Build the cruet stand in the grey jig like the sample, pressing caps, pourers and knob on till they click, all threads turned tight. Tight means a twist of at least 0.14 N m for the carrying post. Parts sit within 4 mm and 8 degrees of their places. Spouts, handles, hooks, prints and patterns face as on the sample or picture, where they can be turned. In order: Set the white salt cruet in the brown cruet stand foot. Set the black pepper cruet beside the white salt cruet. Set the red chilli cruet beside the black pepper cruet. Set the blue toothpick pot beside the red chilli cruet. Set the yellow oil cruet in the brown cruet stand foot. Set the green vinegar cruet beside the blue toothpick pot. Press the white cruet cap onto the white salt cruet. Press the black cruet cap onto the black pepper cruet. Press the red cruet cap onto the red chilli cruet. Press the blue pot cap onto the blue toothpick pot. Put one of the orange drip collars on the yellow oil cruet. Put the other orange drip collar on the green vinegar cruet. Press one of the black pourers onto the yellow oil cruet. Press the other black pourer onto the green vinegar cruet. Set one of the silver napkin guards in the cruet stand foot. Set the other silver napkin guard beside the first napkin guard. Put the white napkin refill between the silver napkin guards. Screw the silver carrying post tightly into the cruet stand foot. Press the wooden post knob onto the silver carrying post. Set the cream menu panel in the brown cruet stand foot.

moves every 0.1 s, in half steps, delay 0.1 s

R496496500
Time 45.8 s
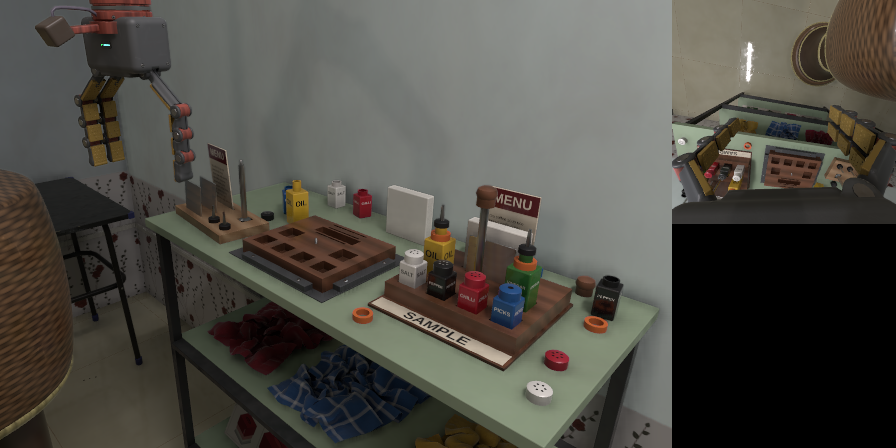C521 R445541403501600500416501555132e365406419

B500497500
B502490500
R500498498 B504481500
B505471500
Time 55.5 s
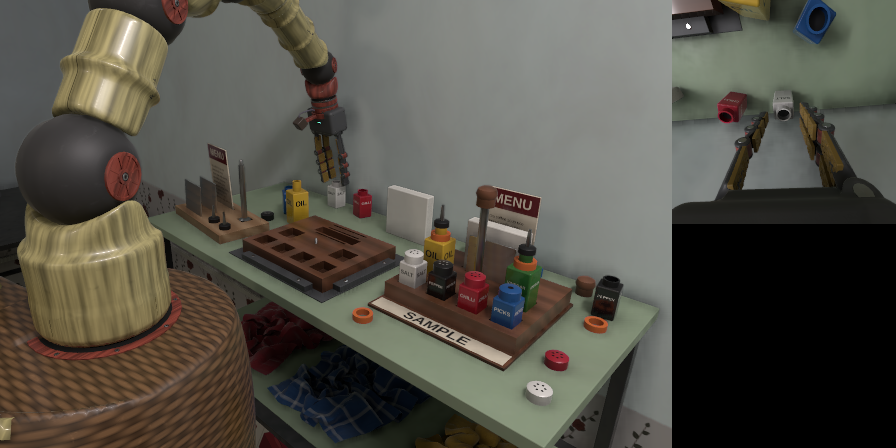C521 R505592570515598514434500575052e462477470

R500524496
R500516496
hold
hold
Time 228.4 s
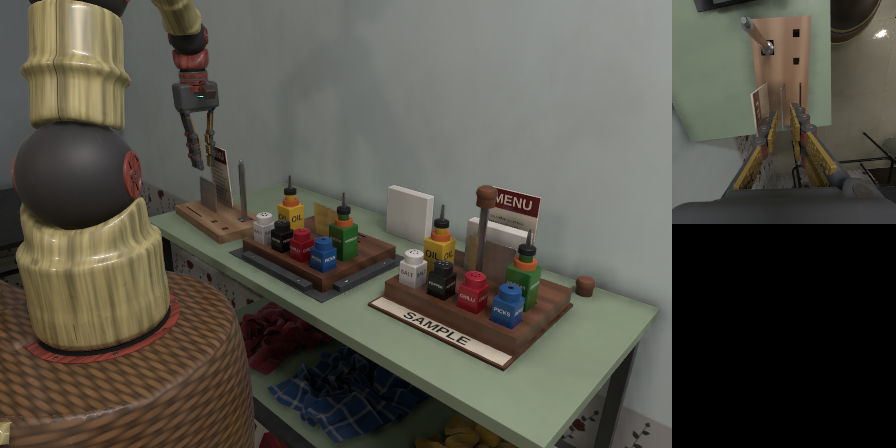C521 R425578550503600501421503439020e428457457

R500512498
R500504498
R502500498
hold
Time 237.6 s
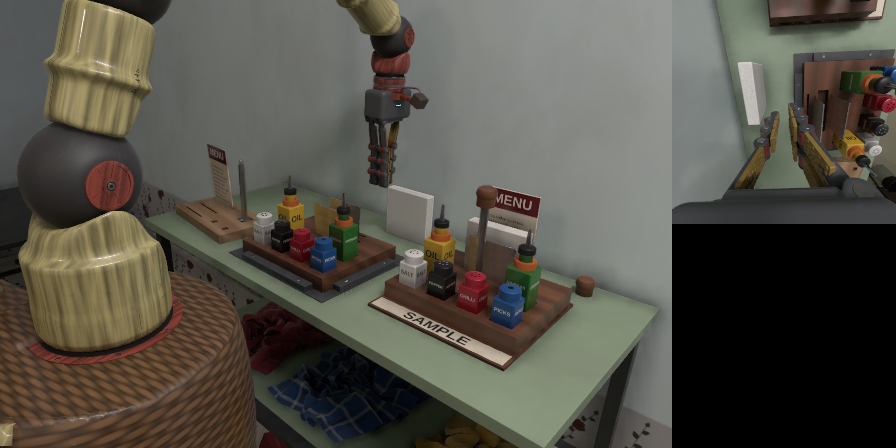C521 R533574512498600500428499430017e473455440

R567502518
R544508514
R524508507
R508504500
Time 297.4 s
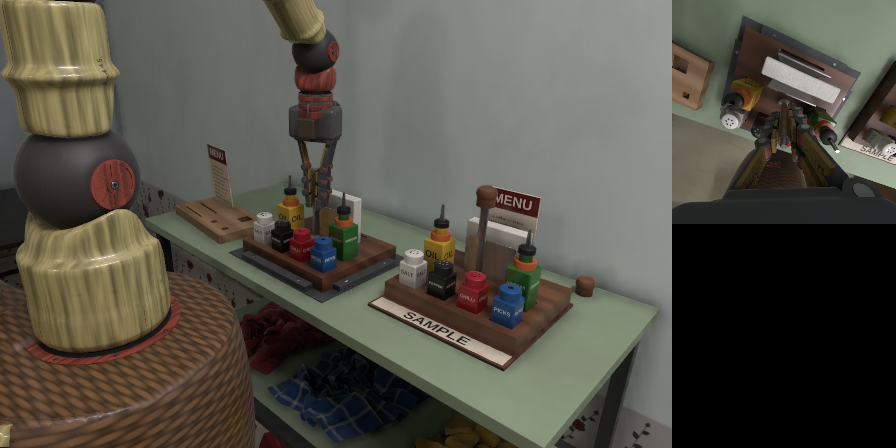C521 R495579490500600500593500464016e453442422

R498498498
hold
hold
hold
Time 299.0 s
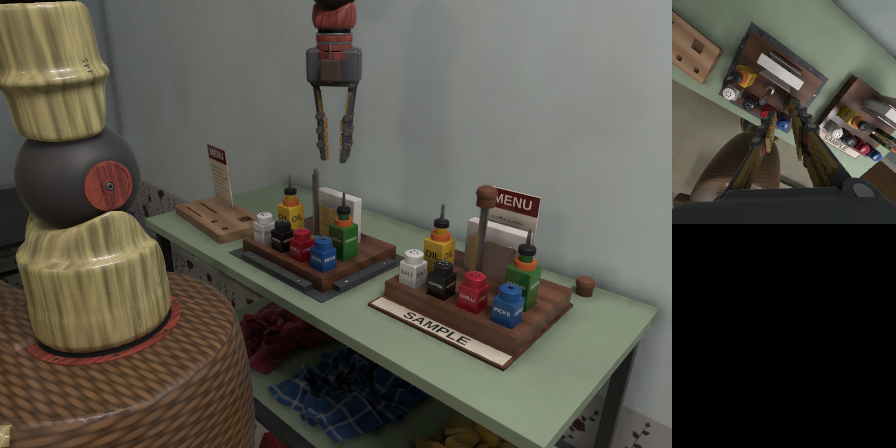C521 R506553483501600502599499485025e447435408

R571480460500462496500
R571480462500462496500
R573482463500462496500
R575482463500462494500
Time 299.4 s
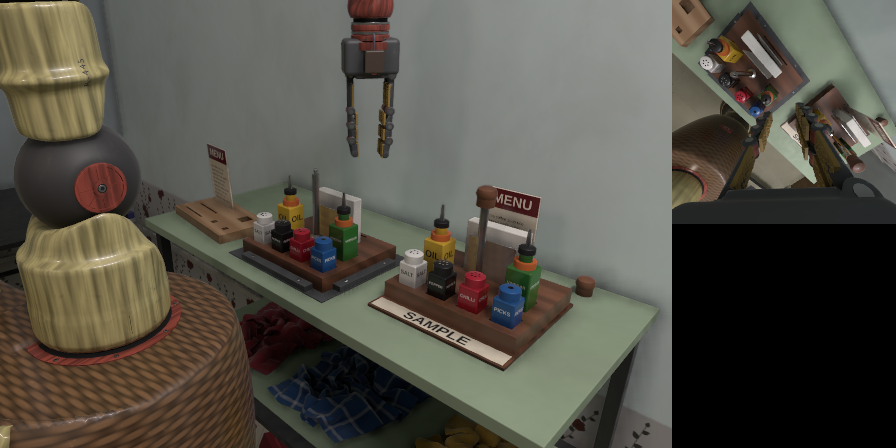C521 R522548475503600503599497514042e451435407

R575484467500462494500
R575486469500462494500
R577488469498462494500
R577492471498462494500
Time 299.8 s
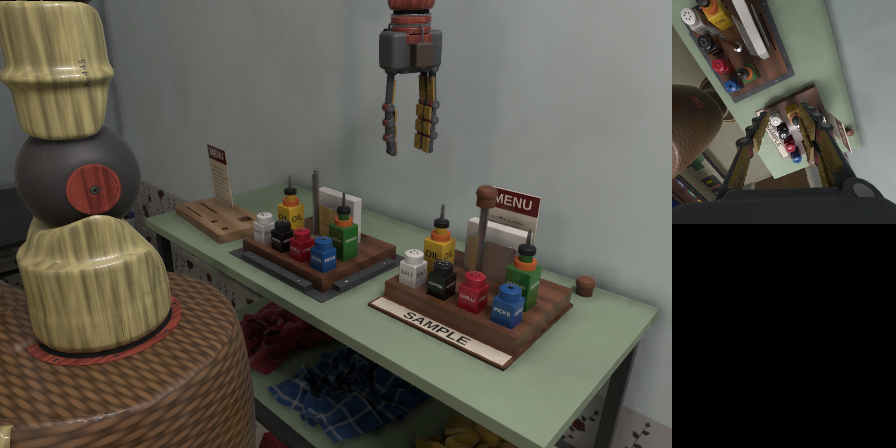C521 R538545467505600505591494541050e457436407

R577494473498462494500
R577496475500462494500
R579496475500462494500
R579500477498464494500
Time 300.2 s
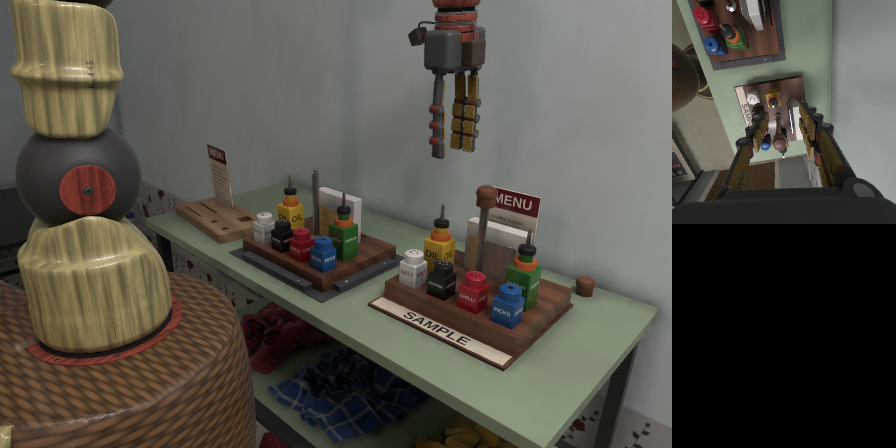C521 R555545462507600506575491565050e466439408

R579504479498464494500
R577508481498462494500
R577512483498462492500
R577516485498462492500
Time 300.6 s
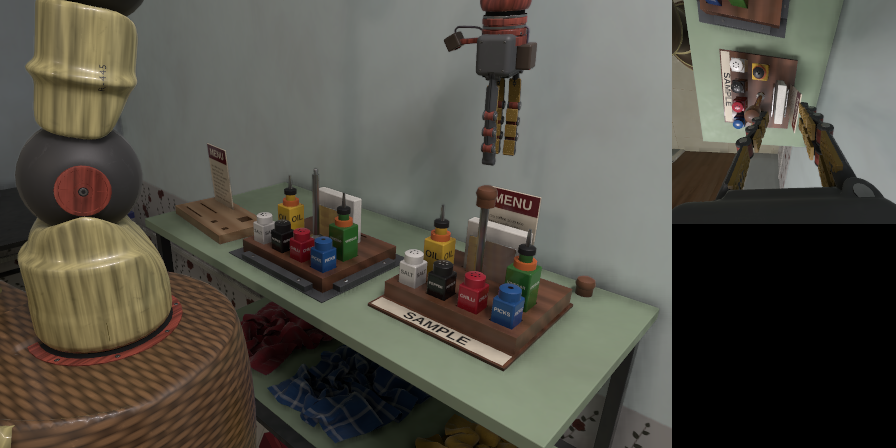C521 R573546457508599507554490583050e477443410

R574520489498464492500
R574526489498464492500
R570534492498462494500
R568538492498462494500
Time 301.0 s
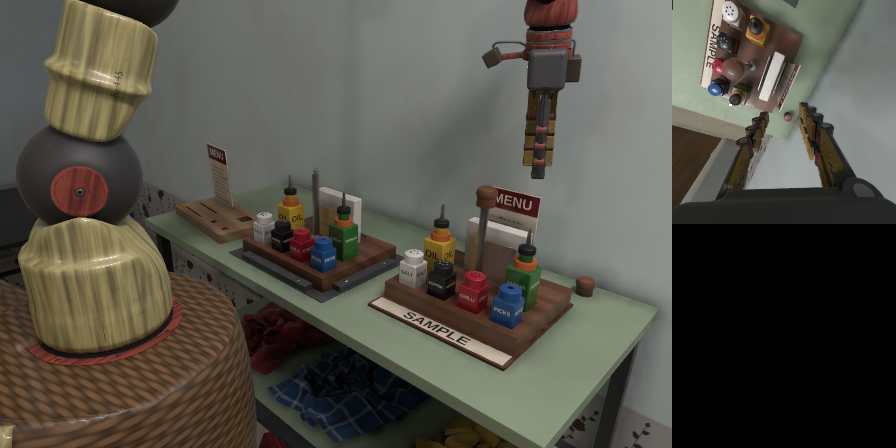C521 R592552454511599508525490596050e493453412

R564544494496464492500
R558550496496464490500
R550558498498462492500
R544562498498462492500
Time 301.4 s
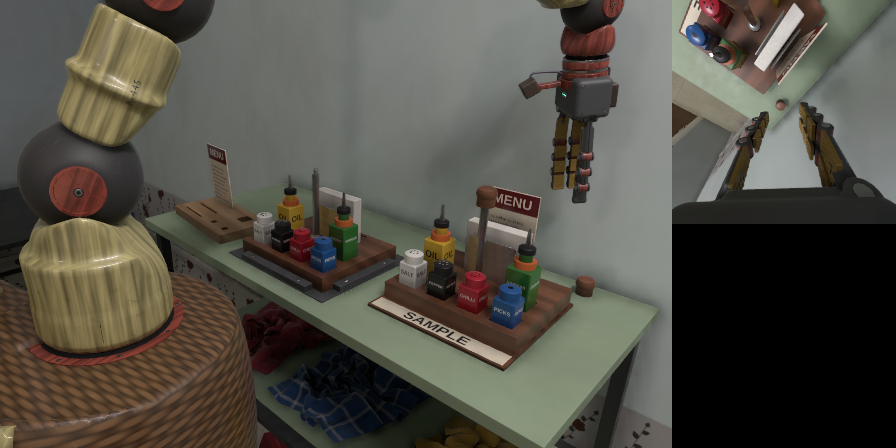C521 R606563453513599509497492600050e504462413

R538568499496464492500
R530572501496464492500
R522576501496462492500
R516574501496464490500
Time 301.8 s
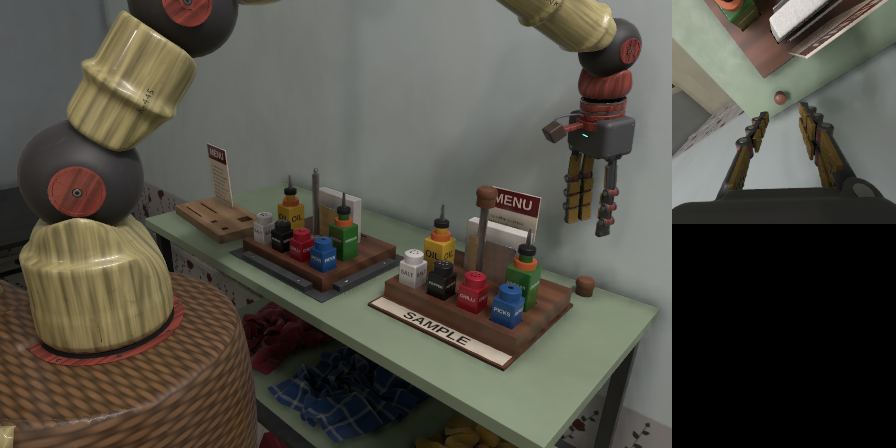C521 R614577453514599510473495596050e511470415

R508568500498468492500
R500556500498474494500
R498538500498482494500
R496524500498488496500
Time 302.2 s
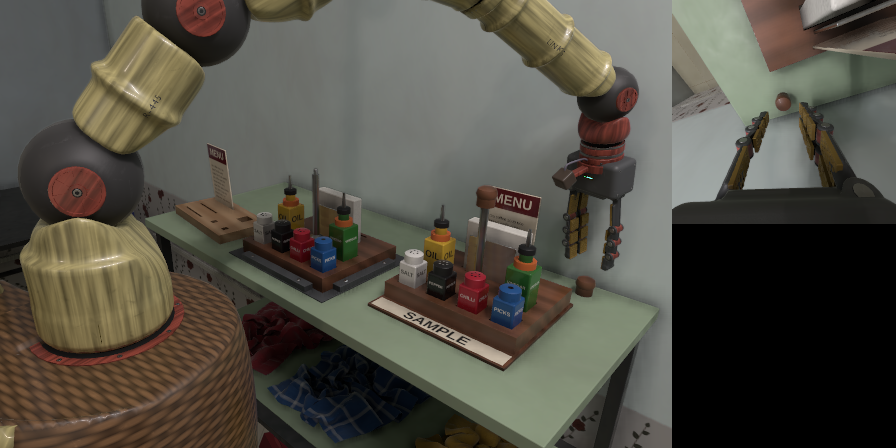C521 R617592453516598511451498587050e516477415

R496510500
R498500500500498500500
hold
hold
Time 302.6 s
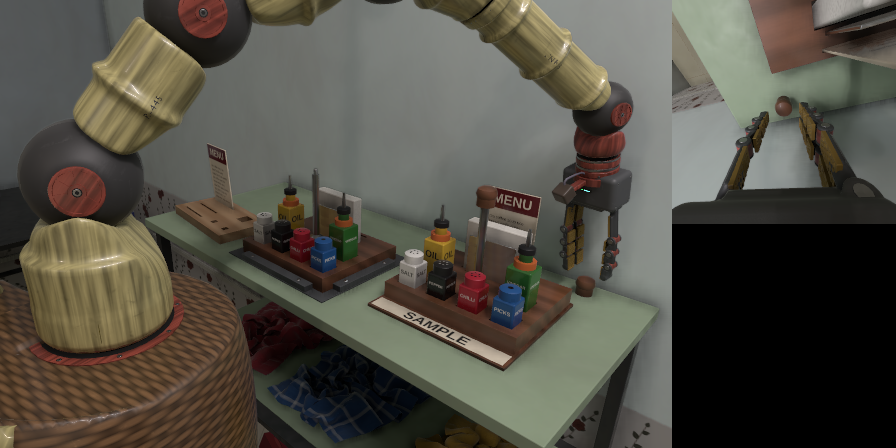C521 R617596453517598511446500584050e516479416

hold
hold
hold
R494494502
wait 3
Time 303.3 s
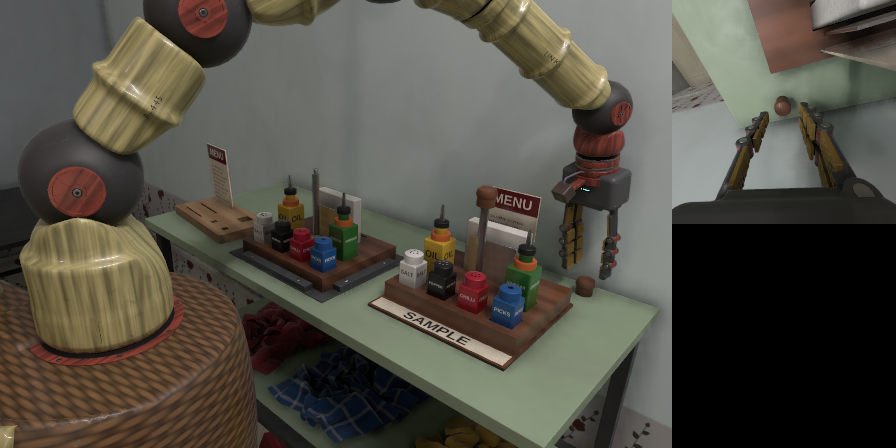C521 R617595453517598511446500584050e516479416

R498510498500500498500
R498524498
R496534498
R498532500502500500471
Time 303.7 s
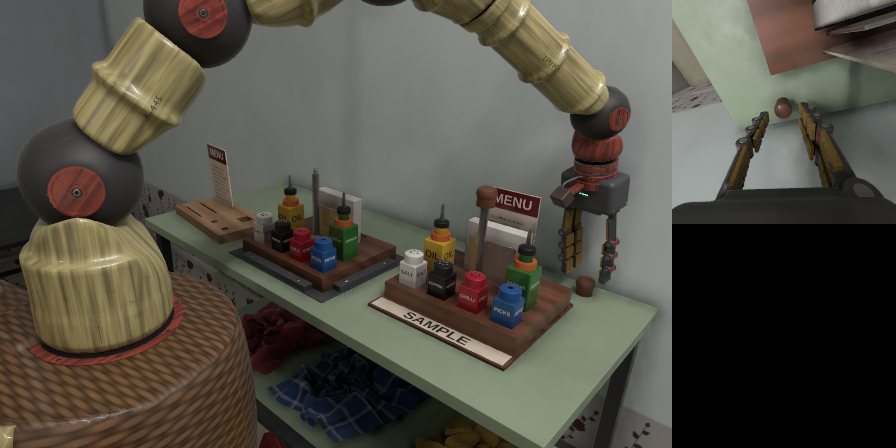C521 R617598453518598511446500584050e517480416

R496524500
R496514498
R496504500500500498500
hold
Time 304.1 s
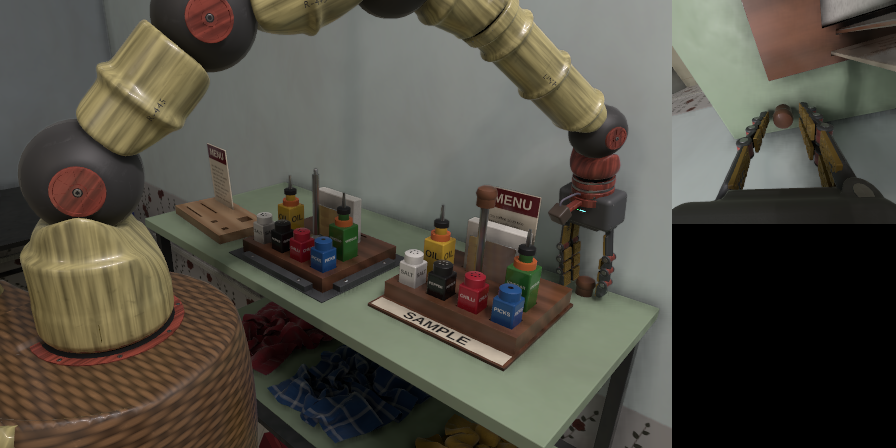C521 R617604453517598512446500584047e519483416

hold
hold
R498496498
hold
